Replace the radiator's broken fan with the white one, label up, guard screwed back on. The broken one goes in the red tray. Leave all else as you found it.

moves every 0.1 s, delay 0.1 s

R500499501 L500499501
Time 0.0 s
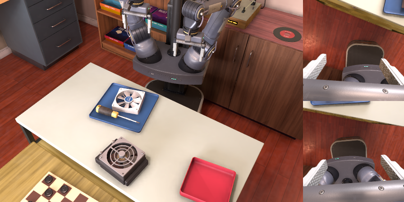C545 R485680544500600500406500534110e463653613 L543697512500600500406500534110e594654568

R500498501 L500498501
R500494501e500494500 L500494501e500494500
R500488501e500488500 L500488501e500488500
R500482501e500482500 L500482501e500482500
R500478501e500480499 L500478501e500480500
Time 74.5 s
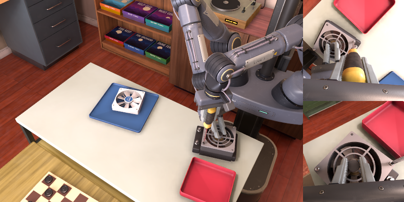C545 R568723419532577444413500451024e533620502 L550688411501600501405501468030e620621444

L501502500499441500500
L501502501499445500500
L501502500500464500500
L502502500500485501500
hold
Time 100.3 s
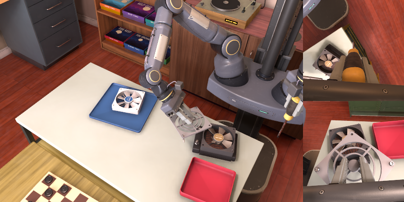C545 R535711429573563475468500405024e515639509 L614670404500600500532500405030e670600457

R492533504500496500500
R498534501
R501530500
R501522501
R502515501
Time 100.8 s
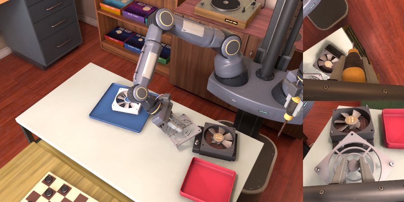C545 R531726431575563479474500404024e510649506 L614670404500600500532500405030e670600457

R501511501
R501510500
R501509500
R501505500
hold
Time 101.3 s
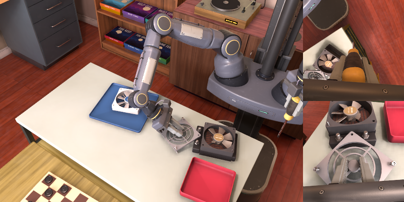C545 R531732431575563479474500404024e509652505 L614670404500600500532500405030e670600457

hold
hold
R500497501
hold
hold
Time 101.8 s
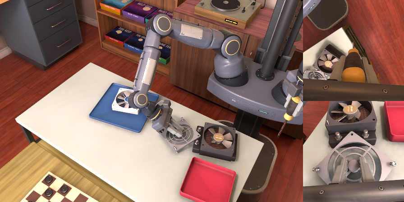C545 R531732431575563479473500404024e509652505 L614670404500600500532500405030e670600457

hold
R502501500500500500529
hold
hold
hold
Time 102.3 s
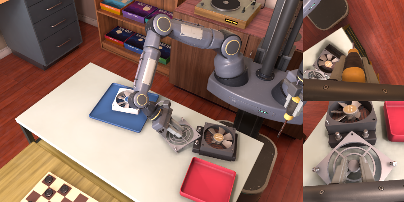C545 R531733431575563479473500404028e509653505 L614670404500600500532500405030e670600457

hold
hold
hold
R500492501
R498481501
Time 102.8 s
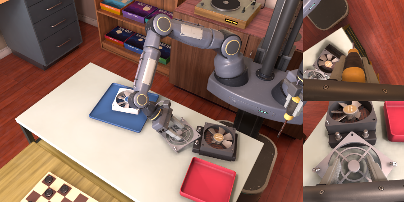C545 R531733431575563479473500404053e509653505 L614670404500600500532500405030e670600457

R497464501502502508500
R498451501505504519500
R513450497509506529500
R533462492511507534500
R550480488512506533500
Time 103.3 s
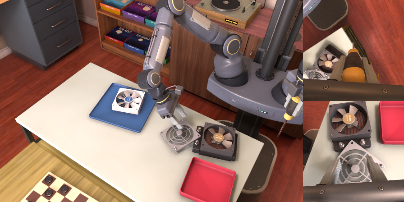C545 R533713430552583482467500406053e520632508 L614670404501600500532500405030e670600457

R557494486511506529500
R556501487510506525500
R549502489508505521500
R539501492506504517500
R527501495505503511500
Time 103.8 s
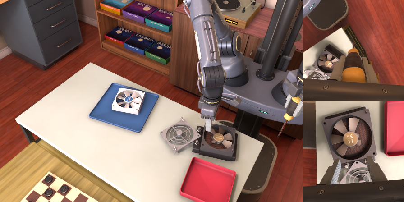C545 R559711423508600496458500409053e543615495 L614670403500600500532500405030e670600457

R515500498503501506500
R506499499
hold
hold
hold
hold
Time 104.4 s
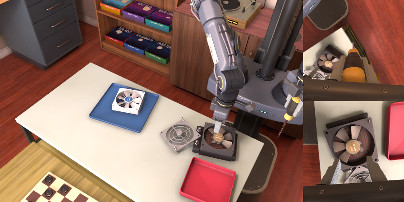C545 R565711422500600500457500410053e549614489 L614670404500600500532500405030e670600457

hold
R500500501
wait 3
R504513500
R507527498
R508535498
R506532499
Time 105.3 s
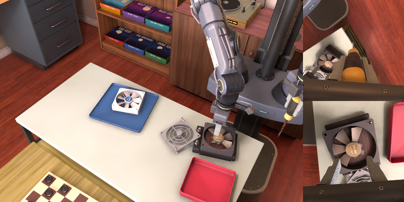C545 R566717421500600500457500410053e549616486 L614670404500600500532500405030e670600457

R504525500
R502516500
R500508501
R500502501
hold
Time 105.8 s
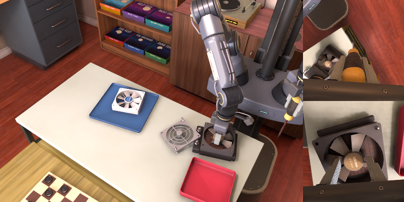C545 R567728421500600500457500410053e548620479 L614670404500600500532500405030e670600457

hold
R500500501500500500472
hold
hold
hold
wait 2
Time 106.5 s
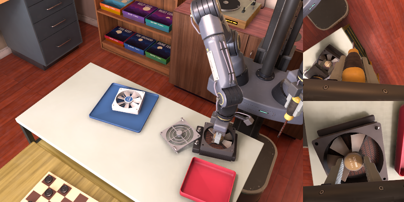C545 R567728421500600500457500410041e548620479 L614670404500600500532500405030e670600457

R501498501
R501496501
R501492500
R500489500
R500487501
R500486501
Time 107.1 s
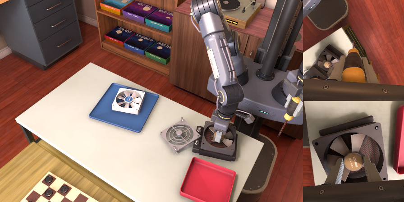C545 R567725421500600500457500410041e548619480 L614670404500600500532500405030e670600457

R501485501
R501484501
R499481497500501500500
R497475491500503500500
R492476477500504501500
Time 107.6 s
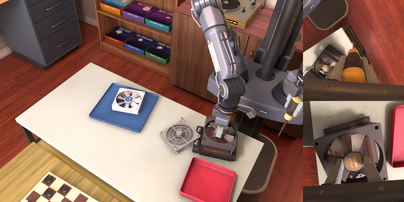C545 R567717420500600500456500410041e549617484 L614670404500600500532500405030e670600457

R487488460500504501500
R482499447500504500500
R481504443500505500500
R481504442499505500500
R481504443499505501500
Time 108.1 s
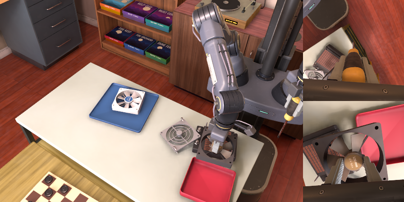C545 R559713397500600501449501414041e550625471 L614670403500600500532500405030e670600457

R483511449499504501500
R487524460499503500500
R492531474499502500500
R496527489
R499518498
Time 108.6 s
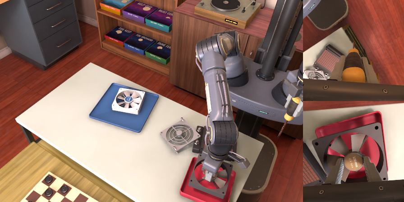C545 R552725376500600500444500417041e553647452 L614670403500600500532500405030e670600457

hold
hold
hold
R500499501
R500503501
R500511501
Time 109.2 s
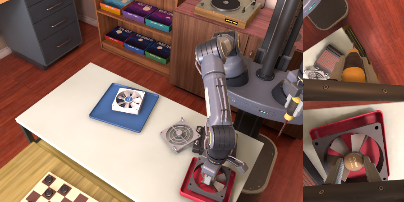C545 R551727376500600500444500417041e553647452 L614670403500600500532500405030e670600457

R500516501
R500516501
R501512501
R501509501
R500504501
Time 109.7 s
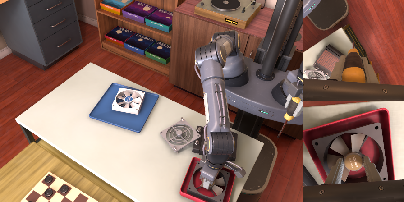C545 R552734376500600500444500417041e552650450 L614670403500600500532500405030e670600457

hold
hold
R500501501500499500512
hold
hold
hold
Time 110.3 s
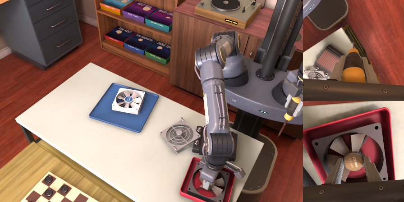C545 R551735376500600500445500417047e552651450 L614670404500600500532500405030e670600457

hold
hold
R501498501
R501492501
R500482502500501500500
R496465507500506500500
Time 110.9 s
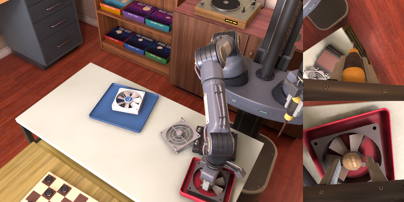C545 R551734376500600501445501417053e552651450 L614670403500600500532500405030e670600457

R490454514499510500500
R478462531499513500500
R466479548500514500500
R458493557501514500500
R457497559501513500500e474474545
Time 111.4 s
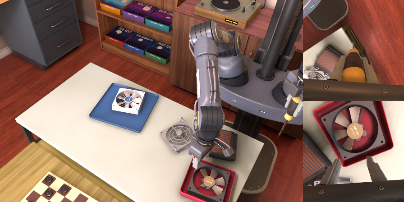C545 R539718393500600500428500431053e545633467 L614670404500600500532500405030e670600457

R458499558500513500500e477478545
R459499558500513500500
R459500557500512500500
R459499558501512500500
R459499558501513500500
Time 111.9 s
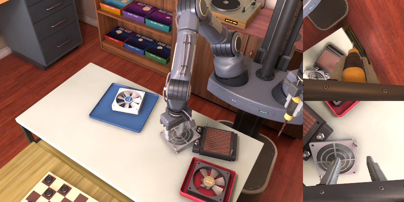C545 R520718420500600500415500447053e537624486 L614670404500600500532500405030e670600457

R459499558500513500500
R459500557500512500500
R459499557500512500500
R459499557501513500500
R460499556500513500500
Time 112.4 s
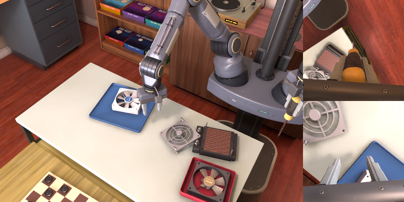C545 R497718453500600500405500470053e534618508 L614670404500600500532500405030e670600457

R459499557500513501500
R460499556500512501500
R465499550501511500500
R470499543501509500500
R477499532500507500500
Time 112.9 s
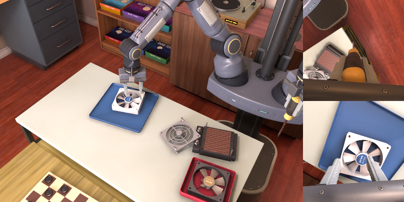C545 R479718478500600500401500488053e533618517 L614670404500600500532500405030e670600457

R485499521500505500500
R493499511
hold
hold
hold
hold
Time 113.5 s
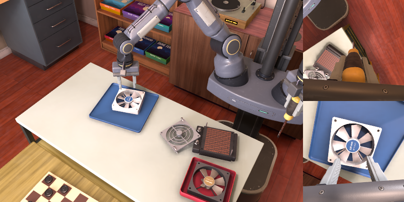C545 R473718486500600500400500494053e531619519 L614670404500600500532500405030e670600457

hold
R502499500
hold
R502499500
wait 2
R502512496
R502526492
R502534492
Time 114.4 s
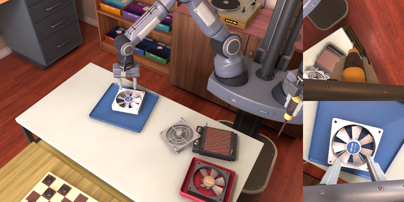C545 R474721485500600500400500494053e531619519 L614670404500600500532500405030e670600457

R501532494
R501524498500500501500
R501515500
R502507501
hold
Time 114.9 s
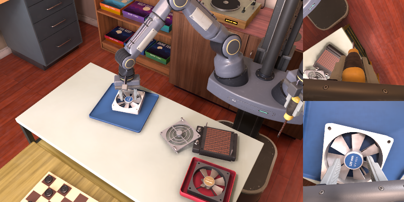C545 R474735482500600500400500494053e525625514 L614670404500600500532500405030e670600457

R501499500
hold
hold
hold
R501499501499500500472
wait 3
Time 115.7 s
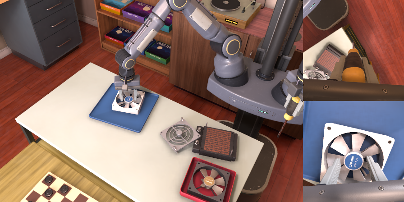C545 R474735483500600500400500494052e525626515 L614670404500600500532500405030e670600457

hold
hold
R501495500
R501489500
R501478500
R502469500
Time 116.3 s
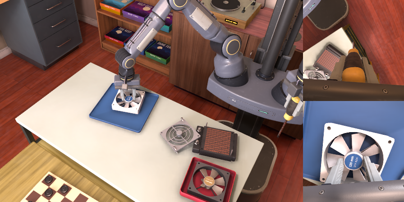C545 R474733482500600500400500494041e525625515 L614670404501600500532500405030e670600457

R503459499
R506451497
R517457490
R532474480
R544489473
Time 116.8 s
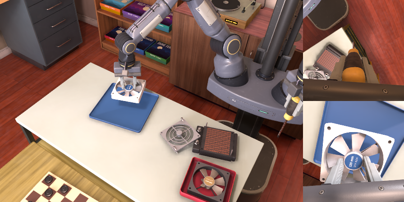C545 R478713480500600499400500494041e536615519 L614670404501600500532500405030e670600457

R549496470
R549498470500501500500
R548499471
R549499470
R549499470
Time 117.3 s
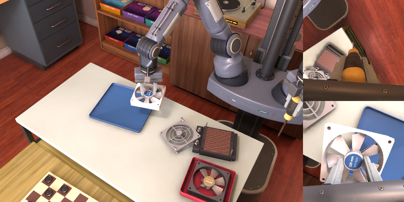C545 R502711464500600500400500495041e543611517 L614670404501600500532500405030e670600457

R549499470
R549499470
R548499471
R548499471
R548499470
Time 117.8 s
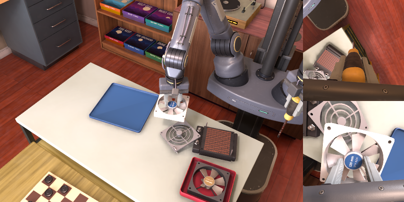C545 R524711449500600500400500495041e546610512 L614670404500600500532500405030e670600457

R549499470
R548499470500501500500
R548499471
R549499470
R547499471
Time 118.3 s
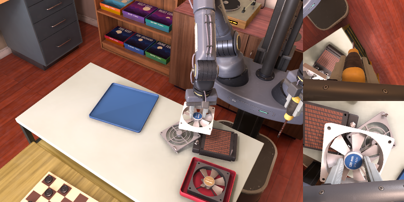C545 R548711433499600500400499496041e549610499 L614670404500600500532500405030e670600457

R542502474
R533506481e506508476
R521511488
R509515495
R503513499
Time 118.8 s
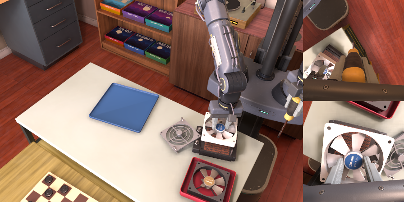C545 R567714421499600500400499496041e553614486 L614670403500600500532500405030e670600457

hold
hold
R500499501
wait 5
R500499501
hold
R500499502
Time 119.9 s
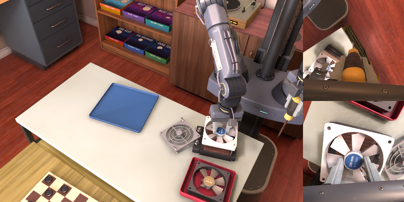C545 R567718421500600500400500496041e553615484 L614670404500600500532500405030e670600457

hold
R500499501
hold
R500500501500501500500
R500502501
R500503501
R501504501
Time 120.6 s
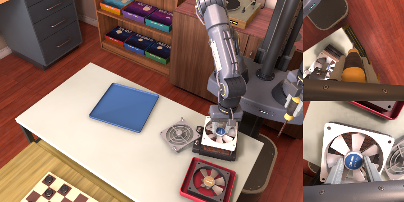C545 R567719421500600500400500497041e553615484 L614670404500600500532500405030e670600457

R501504501
R500504501
R500502501
hold
hold
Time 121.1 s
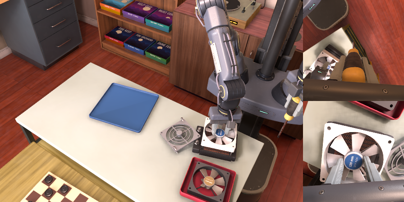C545 R567721421500600500400500497041e553616483 L614670404500600500532500405030e670600457

R500505501
R500511501
R500514501
R501512501
R501510501
R500507501
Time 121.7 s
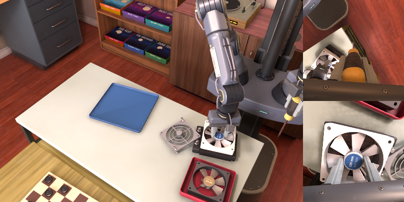C545 R567726421500600500400500497041e553617480 L614670403500600500532500405030e670600457

R500504501
hold
hold
R500499501
hold
hold
hold
R500499501500500500511
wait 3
